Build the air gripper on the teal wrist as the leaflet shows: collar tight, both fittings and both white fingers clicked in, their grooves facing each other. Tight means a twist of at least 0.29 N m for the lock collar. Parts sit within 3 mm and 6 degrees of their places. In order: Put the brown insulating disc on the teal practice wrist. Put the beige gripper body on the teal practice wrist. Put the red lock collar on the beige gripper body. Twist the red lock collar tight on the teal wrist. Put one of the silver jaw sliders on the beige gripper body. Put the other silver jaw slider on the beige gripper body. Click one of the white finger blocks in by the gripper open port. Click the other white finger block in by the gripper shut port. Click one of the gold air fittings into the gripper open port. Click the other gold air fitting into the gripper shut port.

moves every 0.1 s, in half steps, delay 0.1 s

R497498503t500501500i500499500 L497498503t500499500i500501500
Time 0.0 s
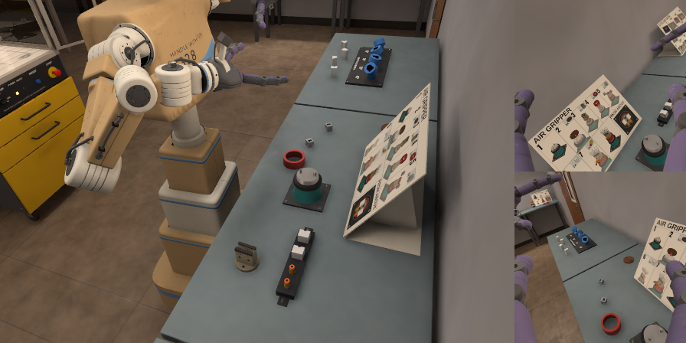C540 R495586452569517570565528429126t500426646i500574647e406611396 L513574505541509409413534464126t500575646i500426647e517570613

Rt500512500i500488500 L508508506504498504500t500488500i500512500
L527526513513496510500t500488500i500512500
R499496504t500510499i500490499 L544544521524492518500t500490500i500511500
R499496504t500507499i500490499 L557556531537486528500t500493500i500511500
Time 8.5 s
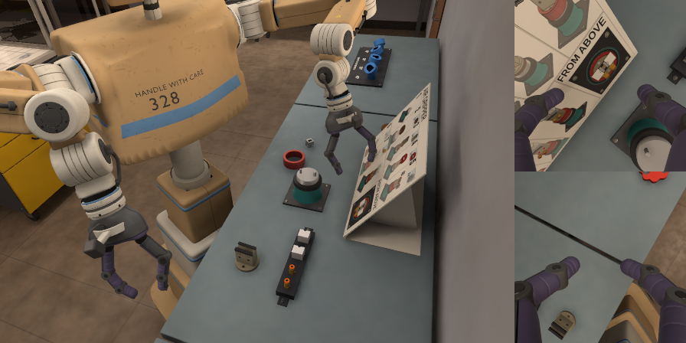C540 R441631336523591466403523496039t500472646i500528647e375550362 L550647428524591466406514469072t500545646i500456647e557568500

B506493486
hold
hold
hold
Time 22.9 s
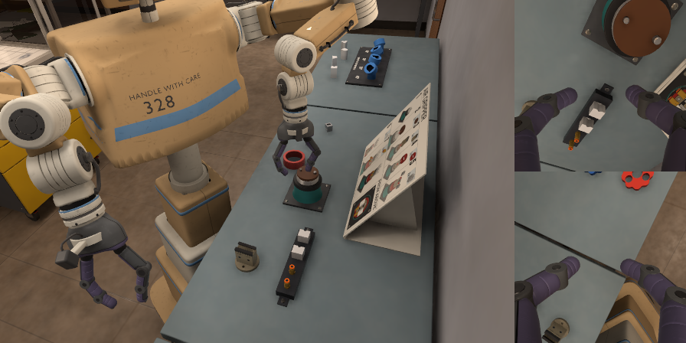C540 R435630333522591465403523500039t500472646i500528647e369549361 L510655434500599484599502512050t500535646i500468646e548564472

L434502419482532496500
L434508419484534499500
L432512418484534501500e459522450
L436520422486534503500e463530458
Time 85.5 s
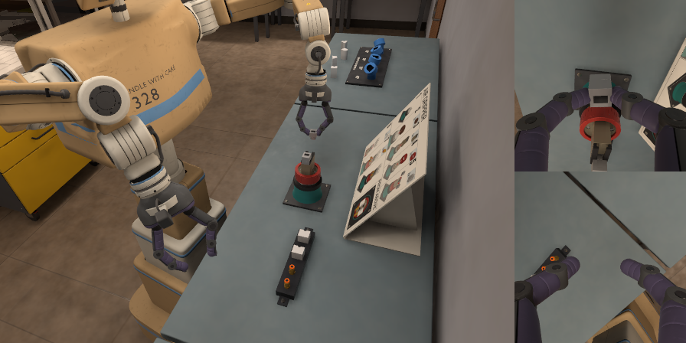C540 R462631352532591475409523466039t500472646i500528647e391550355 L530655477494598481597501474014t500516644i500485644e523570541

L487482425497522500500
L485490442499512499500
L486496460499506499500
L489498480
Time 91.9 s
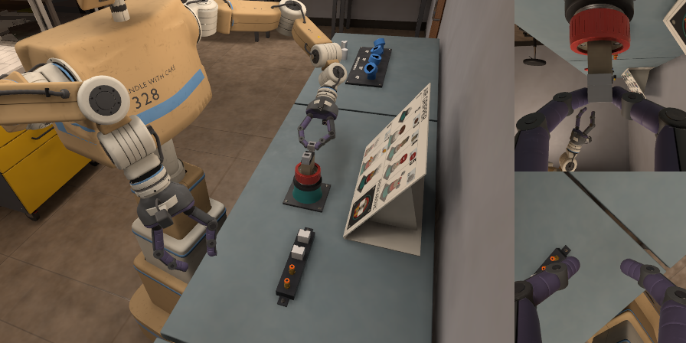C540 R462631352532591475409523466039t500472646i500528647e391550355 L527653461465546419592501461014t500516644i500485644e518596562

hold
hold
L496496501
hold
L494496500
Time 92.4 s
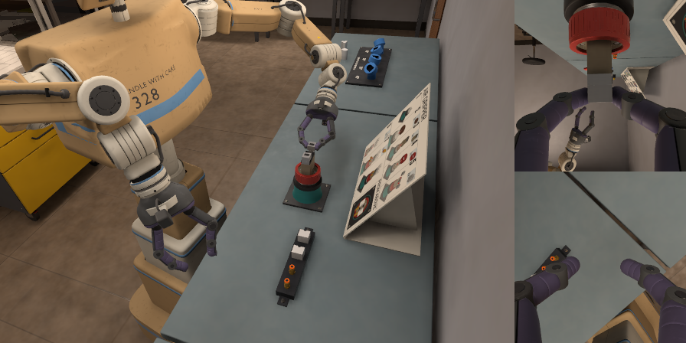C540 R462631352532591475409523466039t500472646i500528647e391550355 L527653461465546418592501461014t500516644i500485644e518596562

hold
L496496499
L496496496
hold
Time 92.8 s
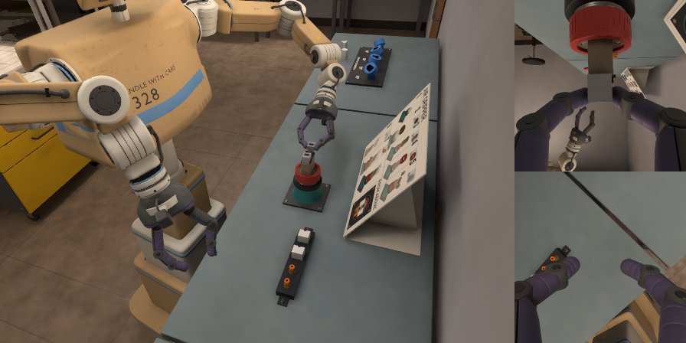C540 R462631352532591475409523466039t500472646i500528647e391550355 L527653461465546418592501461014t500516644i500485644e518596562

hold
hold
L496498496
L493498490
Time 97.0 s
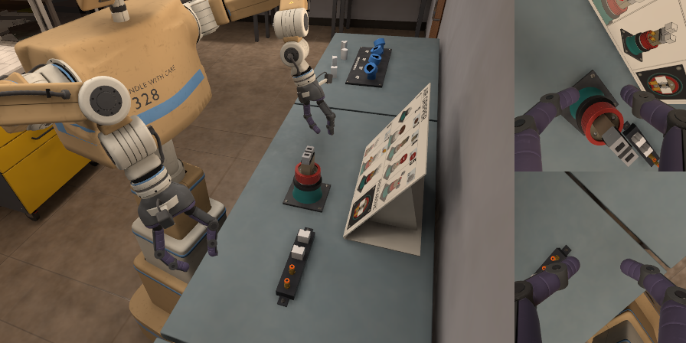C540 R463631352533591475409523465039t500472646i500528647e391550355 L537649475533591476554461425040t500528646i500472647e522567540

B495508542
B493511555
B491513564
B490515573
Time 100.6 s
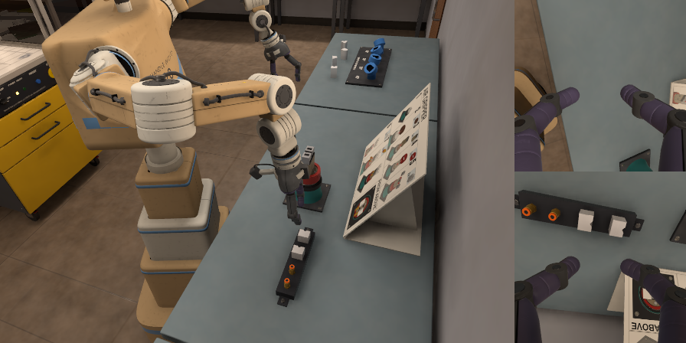C540 R512655399516599498530497595039t500472646i500528647e457569376 L519649557540591496584461462040t500528646i500472647e473567606

R494524489513590507500
R494526489510590507500
R496526490508590506500e516518513
R497528492508592506500
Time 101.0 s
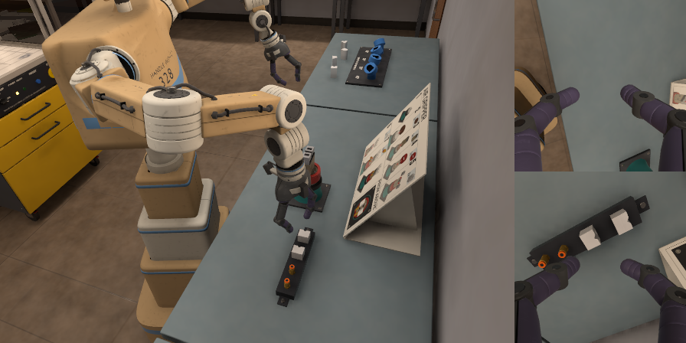C540 R512662397509600499583494556039t500472646i500528647e459574377 L519649557540591496584461462040t500528646i500472647e473567606

R496530493507592507500
R496536496506592508500e521520516
R496538496504588507500e520520520
R497540497501570504500e517526517
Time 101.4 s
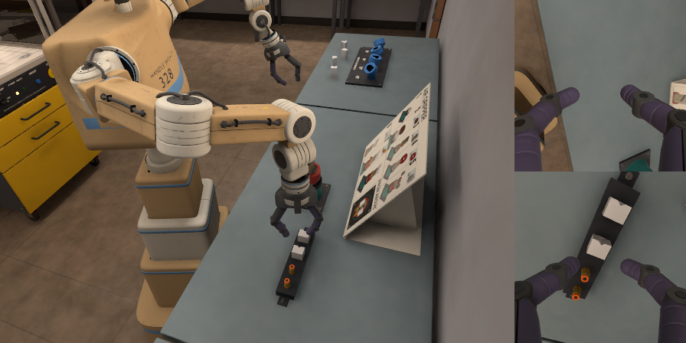C540 R511670395502600500599498486039t500472646i500528647e463579380 L519649557540591496584461462040t500528646i500472647e473566606

R496540499500550503500e514530514
R499524501500524500500
R497506503500508500500
hold
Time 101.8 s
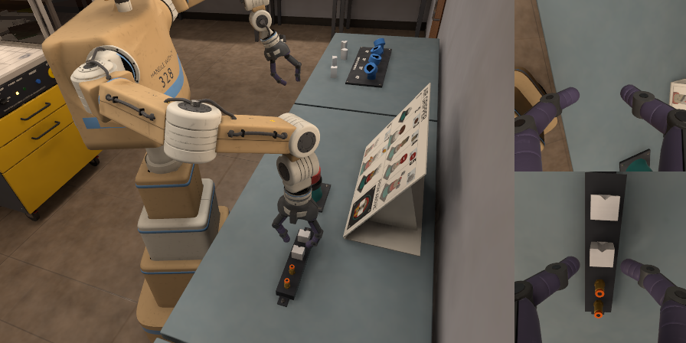C540 R511676395500600500593500464039t500472646i500528647e464583382 L519649557540591496584461462040t500528646i500472647e473567606

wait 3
R499496501
hold
R499496501
hold
hold
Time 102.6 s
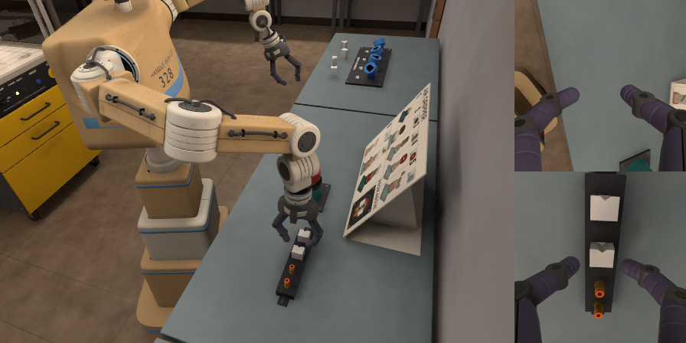C540 R511676395500600500593500464039t500472646i500528647e464583382 L519649557540591496584461462040t500528646i500472647e473567606

R499516501500502500500
R500536500
R500542500
R499536501
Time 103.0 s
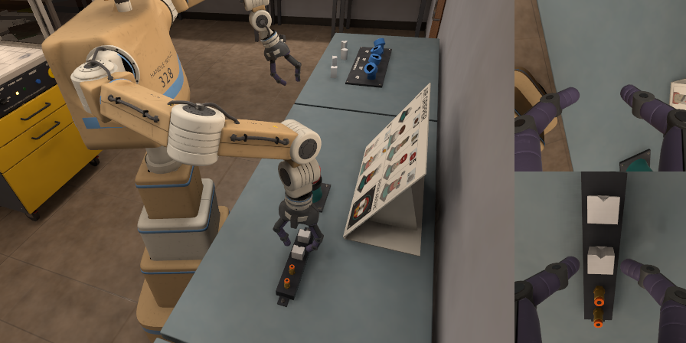C540 R512681395499600500593501463039t500472646i500528647e465585383 L519649557540591496584461462040t500528646i500472647e473567606

R496520501
R496506501
hold
hold
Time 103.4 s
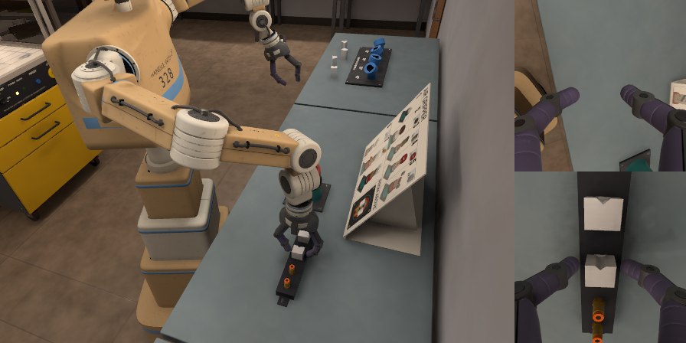C540 R512685395500600500593500463039t500472646i500528647e466589384 L519649557540591496584461462040t500528646i500472647e473567606

Rt500506500i500494500
Rt500505500i500497500
Rt500510497i500485496
Rt500504500i500496500
Rt500501501i500500501
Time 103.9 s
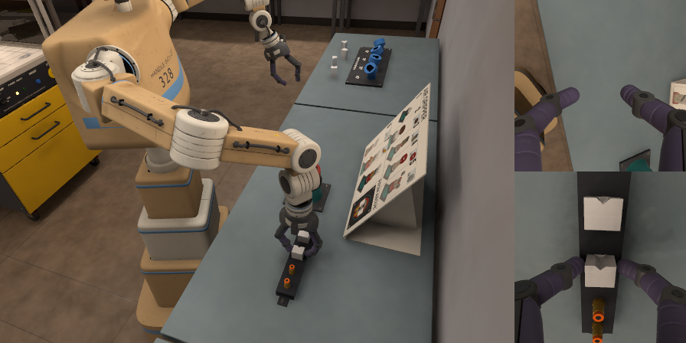C540 R512685395500600500593500463027t500478645i500522646e466589384 L519649557540591496584461462040t500528646i500472647e473567606

Rt500513496i500482494
Rt500526487i500463480
Rt500533480i500453468
R497494500t500532481
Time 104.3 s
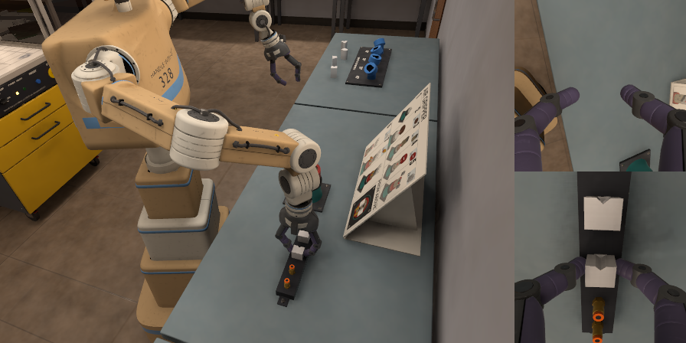C540 R512685395500600500593500463022t500481645i500519646e466589384 L519649557540591496584461462040t500528646i500472647e473567606

R497480500t500533482i500453468
R497462503501498499500t500532482
R497448506501484499500
R499440510500466500500
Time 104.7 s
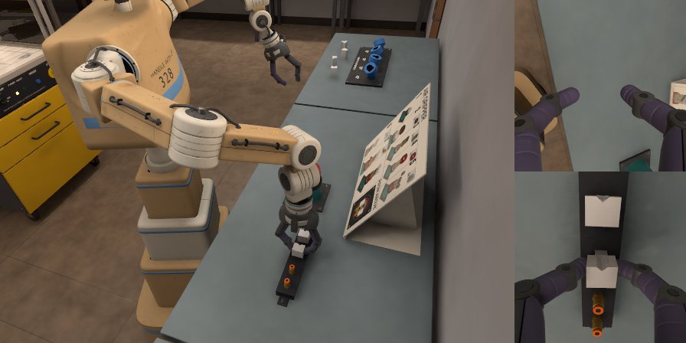C540 R512682395500600500593500464021t500482644i500520646e465587383 L519649557540591496584461462040t500528646i500472647e473567606

R500436517499448501500
R501434527499436501500e511454517
R503438534500432500500e513454521
R504442538500430500500
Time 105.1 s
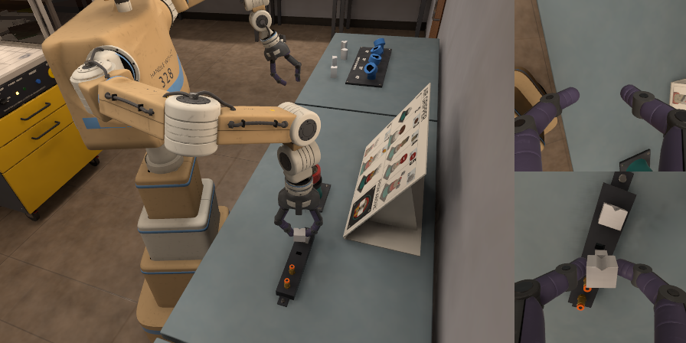C540 R513668399500600500600500503020t500482644i500520646e465576383 L519649557540591496584461462040t500528646i500472647e473567606

R506448540500432500500
R507454541499432501500
R506460542499432501500
R504462544500430500500
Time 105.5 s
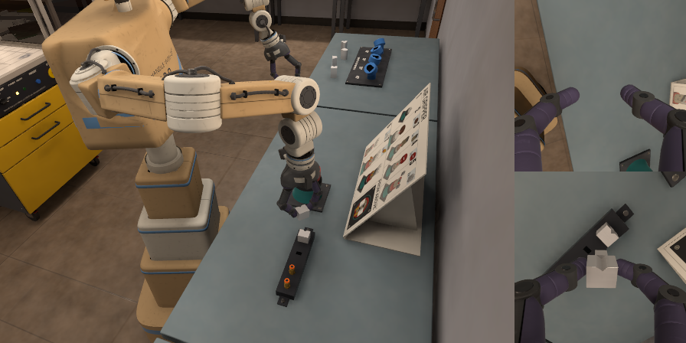C540 R514659406500600500589500545020t500482644i500520646e467571387 L519649557540591496584461462040t500528646i500472647e473567606

R504464544500430500500
R506466542500432500500e515470538
R506468545500432500500
R507470547500432500500
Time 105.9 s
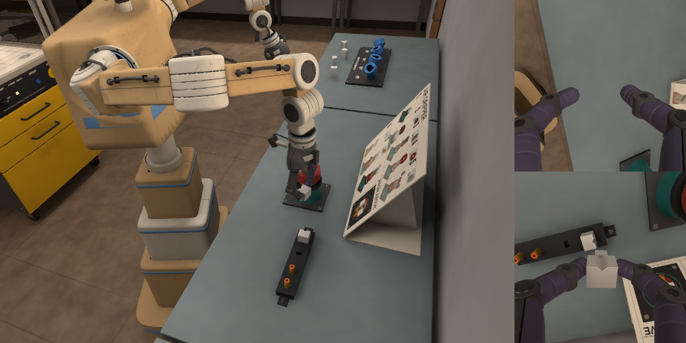C540 R516651416501600500551500586020t500482644i500520646e470563394 L519649557540591496584461462040t500528646i500472647e473567606

R506472545500432500500
R507474544500432500500
R507472547500430500500
R508474548500432500500
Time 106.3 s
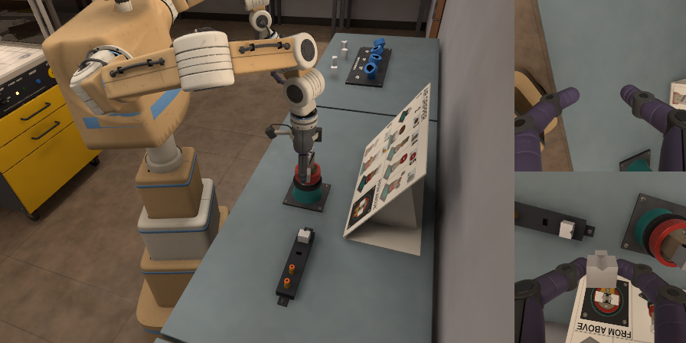C540 R518646424501600500510500600020t500482644i500520646e471560400 L519649557540591496584461462040t500528646i500472647e473567606

R508476551500430500500
R507478552500432500500e508476557
R506478554500432500500e508478559
R508476557500430500500
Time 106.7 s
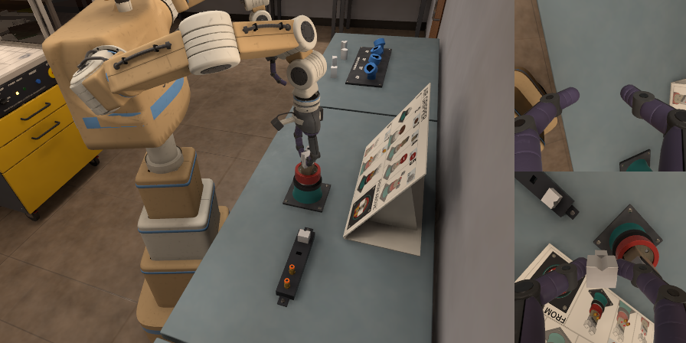C540 R520642435500600500461500592020t500482644i500520646e473555409 L519649557540591496584461462040t500528646i500472647e473567606

R510478561500430500500
R510482564499432499500
R510490564499438499500
R510498561501446499500e510516564
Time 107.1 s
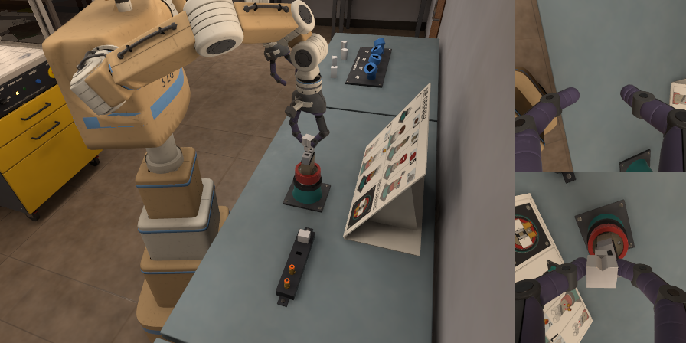C540 R523638448500600500421500562020t500482644i500520646e474552422 L519649557540591496584461462040t500528646i500472647e473567606

R506514542501462499500
R500526517500482500500t500532483i500452467
R497520503
R496508499501498499500
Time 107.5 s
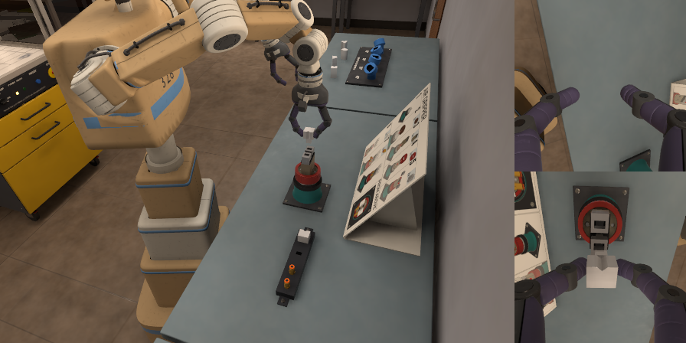C540 R525641457500600500407500537020t500482644i500519646e476556431 L519649557540591496584461462040t500528646i500472647e473567606

hold
hold
hold
hold
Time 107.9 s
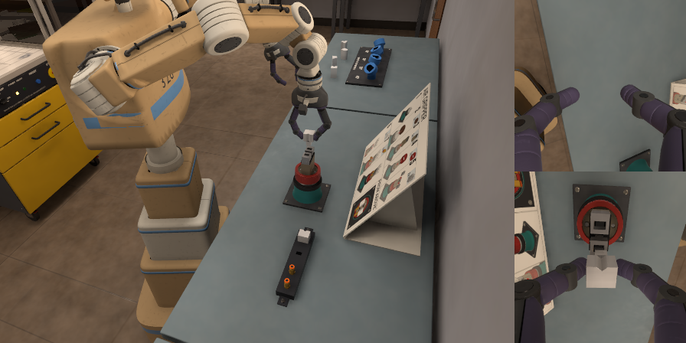C540 R525642457501600500407501536020t500482645i500519646e476555430 L519649557540591496584461462040t500528646i500472647e472567606

R496498496
hold
R496498496
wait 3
R499504496501500504500
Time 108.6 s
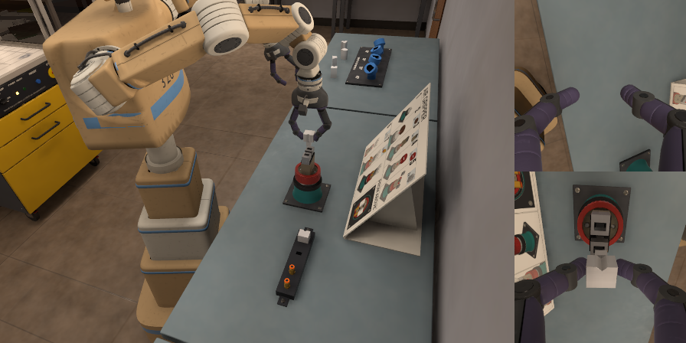C540 R525642457501600500407501536020t500482645i500519646e476555430 L519649557540591496584461462040t500528646i500472647e472567606

R500510494503502506500
R501516496504502504500
R497518497
R497518497
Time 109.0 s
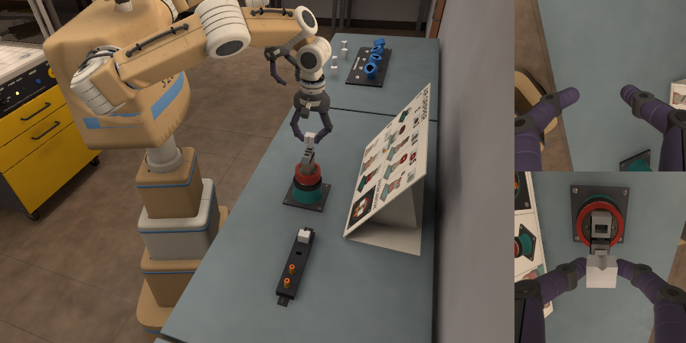C540 R525644456498600502407497537020t500482645i500519646e477558430 L519649557540591496584461462040t500528646i500472647e473567606

R494518497
R496516499
R496514499
R494516497
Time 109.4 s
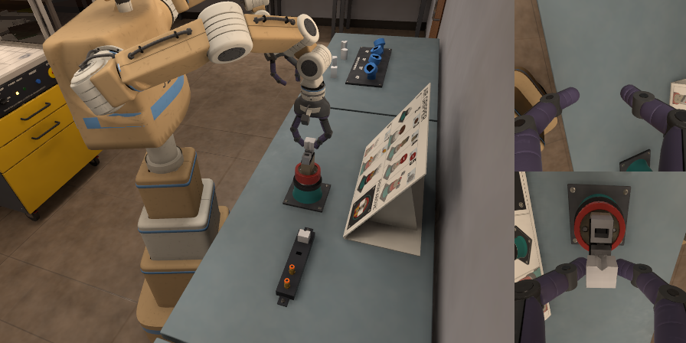C540 R525648456498600502407497537020t500482645i500519646e478560430 L519649557540591496584461462040t500528646i500472647e472567606

R494522497
Rt500533481i500453469
R496518496
R496510496
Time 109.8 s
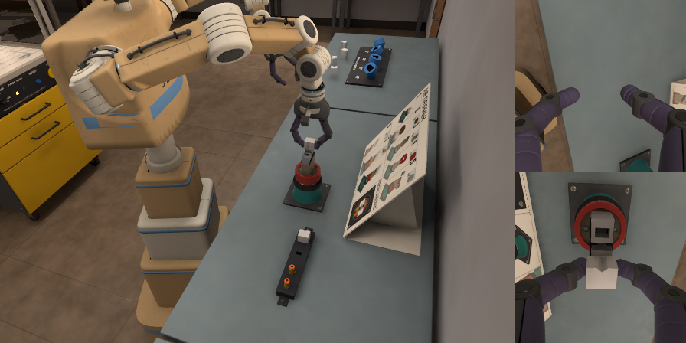C540 R525649456499600503407498537020t500482644i500519645e478561430 L519649557540591496584461462040t500528646i500472647e473567606

R494502497
R494494497
R494488497
R494488497
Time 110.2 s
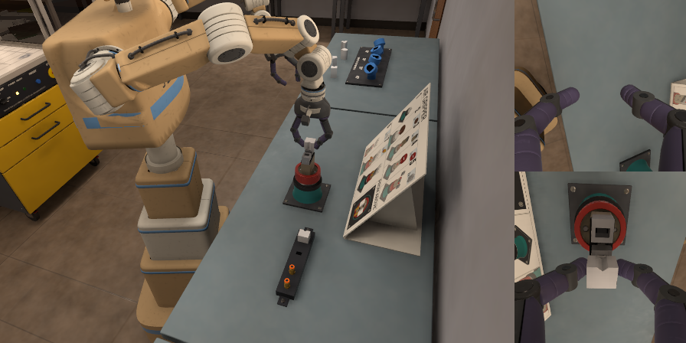C540 R526648456498600502407497537020t500483644i500520645e478561430 L519649557540591496584461462040t500528646i500472647e473567606

R494488497
hold
hold
R494492497t500525488i500462479
R496494496t500509497i500485495
